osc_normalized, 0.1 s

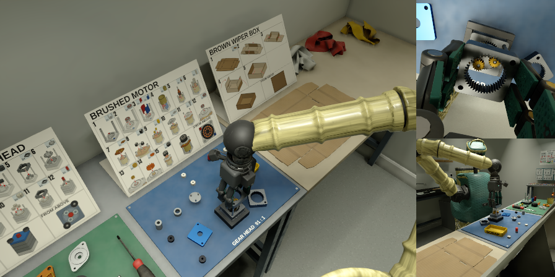R 534 -126 115, 1 0 -100, 30 -95 0, 56. Camera 113 147 890, 61 -28 -74, -40 -92 1

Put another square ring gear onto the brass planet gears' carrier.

[0.000, -0.001, -0.048, 0.000, 0.000, 0.000, 0.11]
